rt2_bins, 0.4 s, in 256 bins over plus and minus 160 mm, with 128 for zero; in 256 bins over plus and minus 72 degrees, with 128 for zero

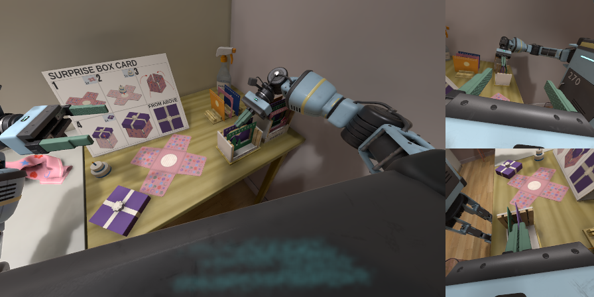R 515 -187 136, -25 76 -60, 95 31 0, 2. L 425 199 296, 1 -100 -7, -100 -1 6, 110. Base. Camera 100 -19 515, 63 -16 -76, -25 -97 0

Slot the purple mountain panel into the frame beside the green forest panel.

0 128 128 122 128 128 128 216 128 128 128 128 128 128 0 128 128 128
